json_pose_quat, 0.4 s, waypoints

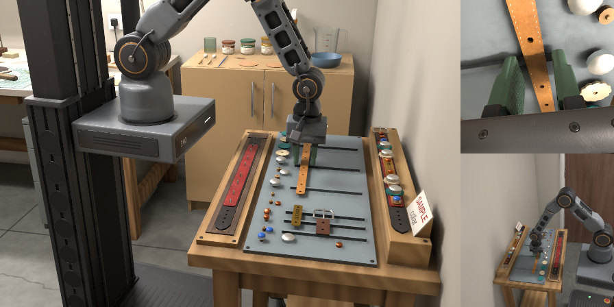R 478 18 24, 0 0 -100, -99 -12 0, 31. Base. Camera 654 -1089 528, -29 87 -41, 95 32 -1
{"arm": {"position": [0.478, 0.018, 0.024], "rotation": [0.002, -0.749, 0.663, 0.000], "gripper": 0.031}, "base": [0.000, 0.000, 0.000]}

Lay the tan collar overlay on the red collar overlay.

{"arm": {"position": [0.478, 0.019, 0.019], "rotation": [0.002, -0.749, 0.663, -0.001], "gripper": 0.009}}
